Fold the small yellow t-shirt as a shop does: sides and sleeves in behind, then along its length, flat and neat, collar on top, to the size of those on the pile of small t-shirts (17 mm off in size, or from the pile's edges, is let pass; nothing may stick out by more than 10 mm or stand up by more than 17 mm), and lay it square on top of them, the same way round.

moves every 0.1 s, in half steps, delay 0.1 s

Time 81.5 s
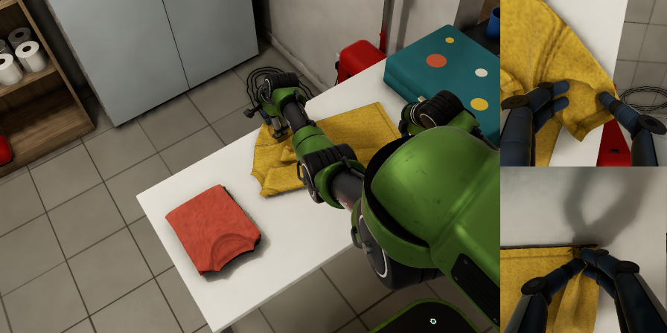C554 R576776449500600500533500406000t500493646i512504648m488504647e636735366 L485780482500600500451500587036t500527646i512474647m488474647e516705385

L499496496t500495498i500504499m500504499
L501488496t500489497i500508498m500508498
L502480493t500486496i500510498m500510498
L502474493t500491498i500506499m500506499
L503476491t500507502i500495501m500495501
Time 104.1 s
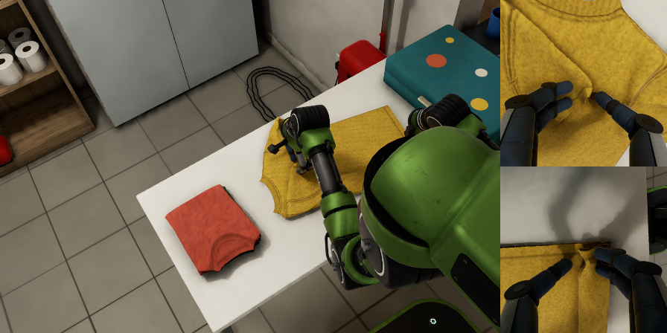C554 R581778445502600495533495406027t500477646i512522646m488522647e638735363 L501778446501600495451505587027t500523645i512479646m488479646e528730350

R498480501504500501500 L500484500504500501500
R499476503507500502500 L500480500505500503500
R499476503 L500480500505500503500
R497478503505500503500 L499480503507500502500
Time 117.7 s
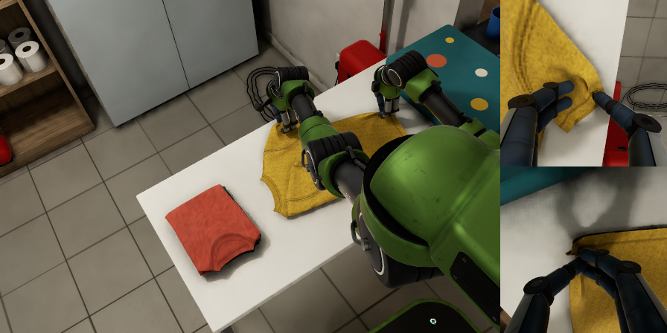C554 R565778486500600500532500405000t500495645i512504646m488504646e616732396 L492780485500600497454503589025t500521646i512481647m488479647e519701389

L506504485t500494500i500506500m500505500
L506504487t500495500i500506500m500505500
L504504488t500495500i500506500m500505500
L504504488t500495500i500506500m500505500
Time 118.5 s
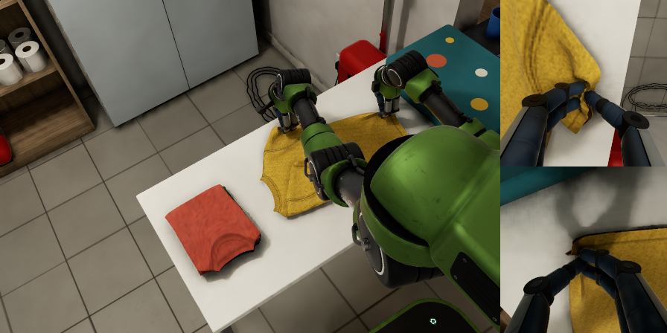C554 R565778486500600500532500405000t500495645i512504646m488504646e616732396 L494780482500600497454503589000t500509645i512493647m488490647e520705386

Lt500495500i500506500m500506500
Lt500499500i500506499m500506500
Li500503498m500506499
Lt500490496i500509496m500506497
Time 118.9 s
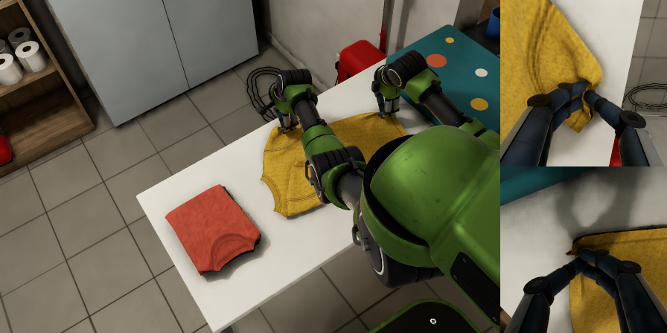C554 R565778486500600500532500405000t500495645i512504646m488504646e616732396 L494780481500600497454503589000t500509647i512495648m488495648e520706384

Lt500479489i500517491m500514492
Lt500470481i500525486m500521487
Lt500468479i500527484m500523486
Lt500469480i500527485
hold
hold
Li500526485
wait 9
R501496497 L501498491
R503494495 L503490484
R503492491 L505478477
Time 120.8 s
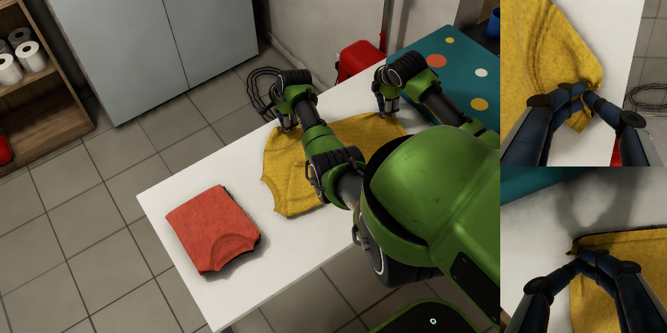C554 R565778486500600500532500405000t500495645i512504646m488504646e616732396 L494780481500600497454503589000t500507645i512495647m488496646e520706384

R503490489 L506468473500498500500
R504486486 L506458468
R504484486500502500500 L508454461
R505486484 L509452459
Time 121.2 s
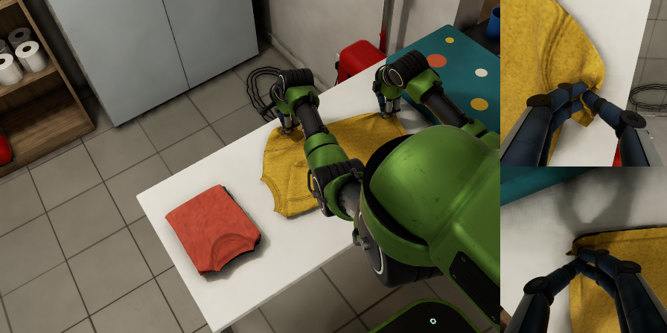C554 R566776484500600500532500405000t500495645i512504646m488504646e617732395 L495776477500600497453503588000t500507645i512495647m488496646e521712379

R505486484 L509454457
R504488482503500501500 L509456457500498500500
R504488482 L509460457502498499500
R506490481505500503500 L511464456504498501500
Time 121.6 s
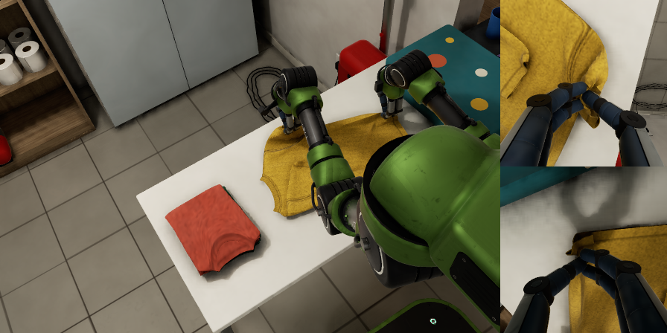C554 R567774482500600501531500405000t500495645i512504646m488504646e618733393 L496768470500600497453503588000t500507645i512495647m488496646e523717372

R507490483507502502500 L509466457507498502500
R507492483509502501500 L509468457508498504500
R505492484509502503500 L509470457509498503500
R504496482511500503500 L511474456509500503500
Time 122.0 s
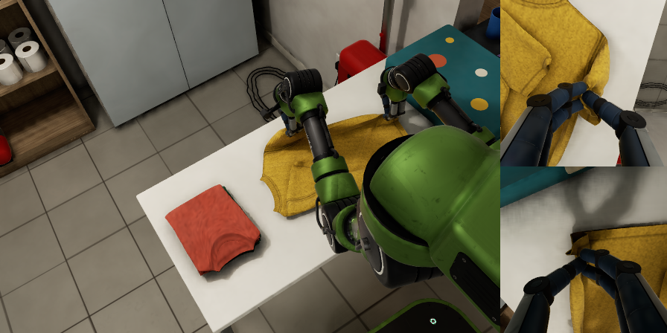C554 R567772479499600504530504405000t500495645i512504646m488504646e620734389 L498762463499600501452499588000t500507645i512495647m488496646e525723364

R506496481512500504500 L511478456512500504500
R506498481515500506500 L511480456514500504500
R506498481515500506500 L509484457516498505500
R505500484516500505500 L509494463516498505500
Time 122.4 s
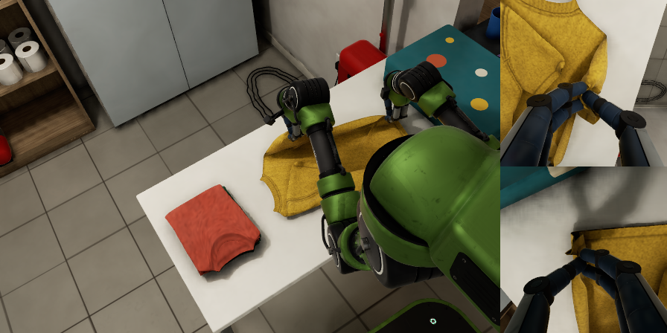C554 R568772477497599511530512405000t500496645i512504646m488504646e623735383 L499758456497600508452492587000t500507645i512495647m488496646e527727355

R503502489519502506500 L508506472519498506500
R503504491519502506500 L506514479519500506500
R503504491519500506500 L506516481521500506500
R503504491522500508500 L506516481521500506500
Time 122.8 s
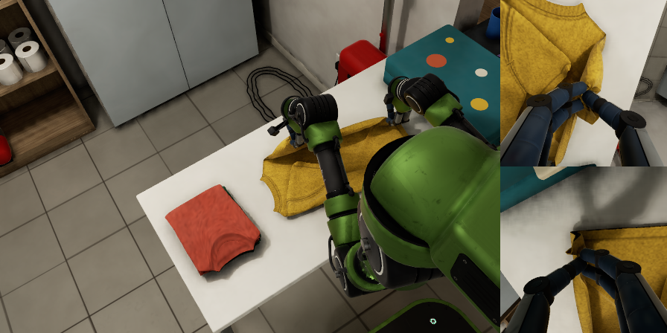C554 R569772475494597522529522407000t500496645i512504646m488504646e627735377 L500758451494598519451481585000t500507645i512495647m488496646e529731345

R504504488522500508500 L506516479522498508500
R503504491522502508500 L506514479522498508500
R503504491522500508500 L508516478523498507500
R503504489522500508500 L506516481523500507500
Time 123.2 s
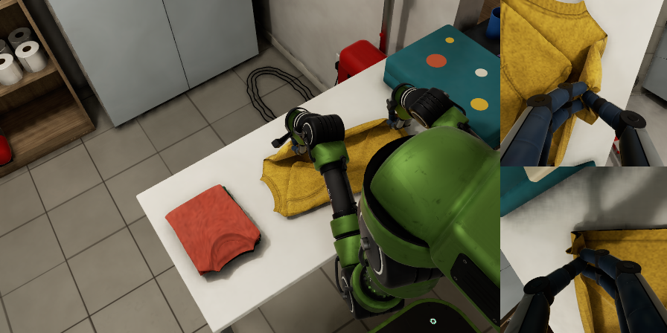C554 R569773474490594533527535410000t500496645i512504646m488504646e632736371 L501761449490595530452469582000t500507645i512495647m488497646e531734335

R503504489523500507500 L506518479523500507500
R503504491523500507500t500529481 L506516481523500507500
R503506491523502507500 L506516479524498509500
R503506491522502509500 L506516481524498509500
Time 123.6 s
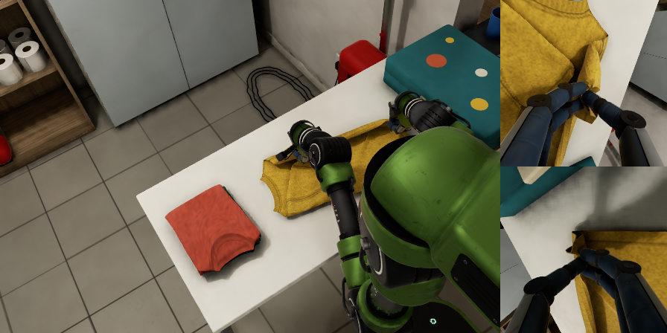C554 R570774473486588545525547416000t500496645i512504647m488504646e636735365 L502764446486589543453456576000t500507645i512495647m488497646e533735324

R503506491522500509500 L506518481523498507500
R505506490522500508500 L504518482523498507500
R503506491522500508500 L506518479523500507500
R503504491522500508500 L506516479523500507500
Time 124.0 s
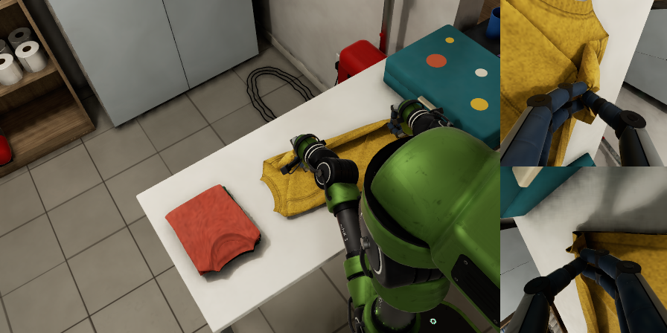C554 R570775471482581556522559423000t500496645i512504647m488504646e640734361 L503767443481582555454444569000t500506645i512495647m488497646e535736315

R503506491519500506500 L506518481521500506500
R503504491519500506500 L506518481521500506500
R503504491519500506500 L506518481519500506500
R503506491517500507500 L506518481518500504500
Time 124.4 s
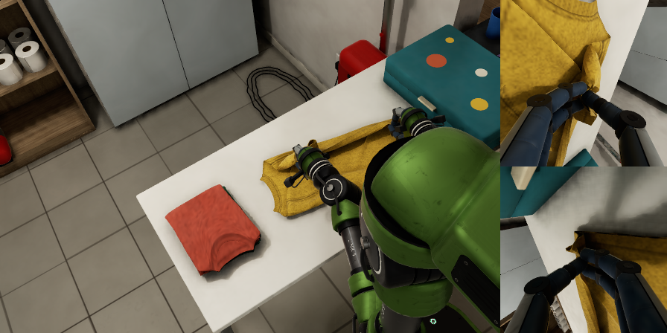C554 R570775470479573566520569430000t500496645i512504647m488504646e643733359 L503770440478573565456434560000t500506645i512495647m488497646e536735308

R503504491517500507500 L506516481516500505500
R504504492515500506500 L506516481516500503500
R502504493515500506500 L507516483516500503500
R502504493512500504500 L507514483514500504500
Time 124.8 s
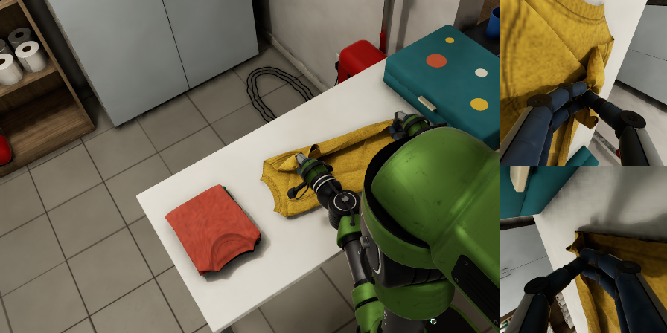C554 R571776469477565572517576437000t500496645i512504647m488504646e645733358 L504773437476566571458427554000t500506645i512495647m488497646e537735304

R501504491512500504500 L506512485512500504500
R502502493509500503500 L504510488511500503500
R502502493508500504500 L505508490509498501500
L504506492
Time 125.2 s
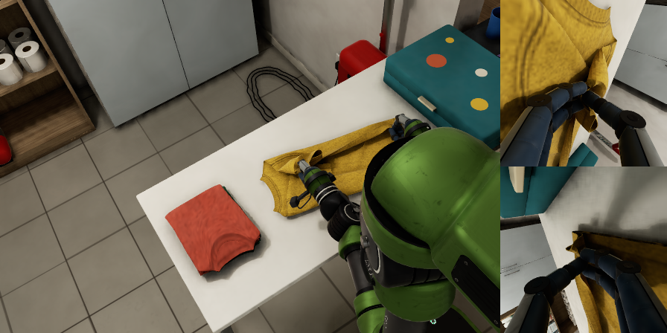C554 R571777468475559577515580443000t500496645i512504647m488504646e646733358 L505775435475560576459422548000t500506645i512495647m488497646e537734301

R501500497503502501500 L504504492504500501500
R501500497
hold
hold
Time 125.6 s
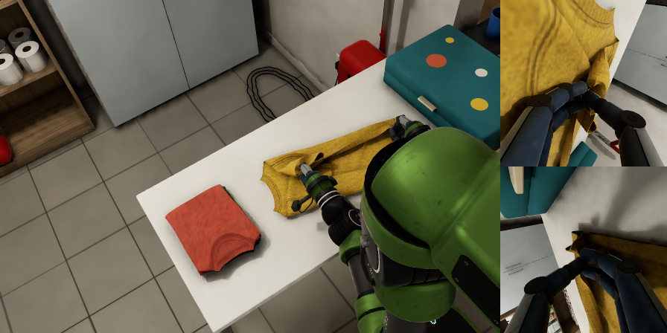C554 R571777468475557578514582444000t500496645i512504647m488504646e646733358 L506776434475558578459421545000t500506645i512495647m488497646e537734300

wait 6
R501500497 L501498496
R504500492 L502498493
R504500488 L504500486
R505498484 L505500484
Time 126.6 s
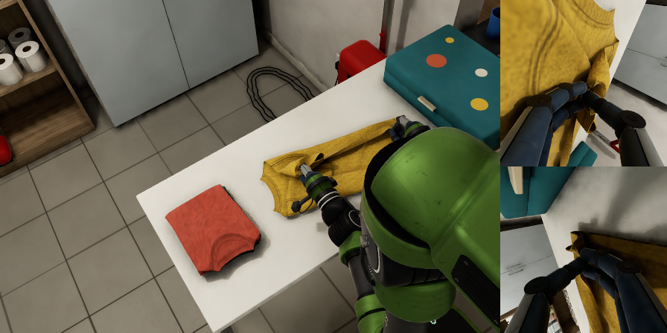C554 R571777467475558578514582444000t500496645i512504647m488504646e647733358 L506776433475557578459421545000t500506645i512495647m488497646e537734300

R507498483 L506498479
R507498483 L506498479
R507500483 L506498479
R506500481 L506498479
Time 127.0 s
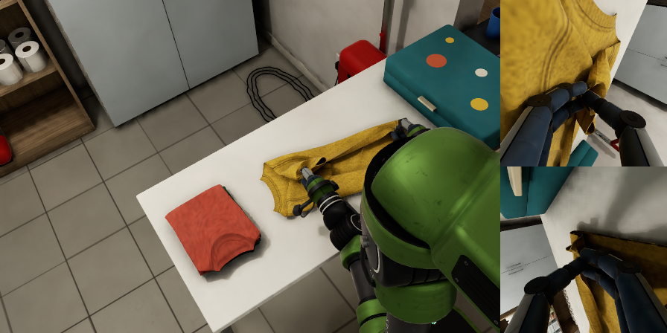C554 R572777465475558578514582444000t500496645i512504647m488504646e649732356 L506776430475557578459421545000t500506645i512495647m488497646e537733297

R506500481 L506498479
R507498483 L506500479
R506498485 L506500481
R504500488 L504498486
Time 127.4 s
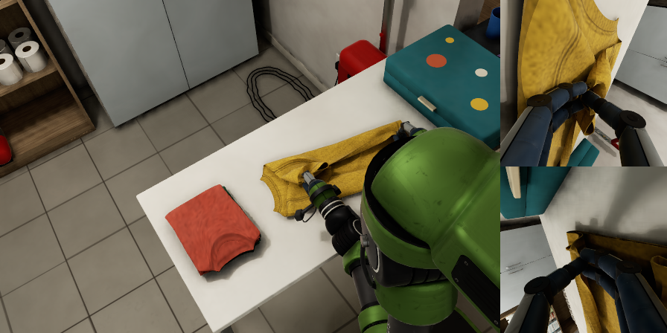C554 R573777462475558578514582444000t500496645i512504647m488504646e651731355 L507776427475557578459421545000t500506645i512495647m488497646e537732294

hold
hold
L501500497
hold
hold
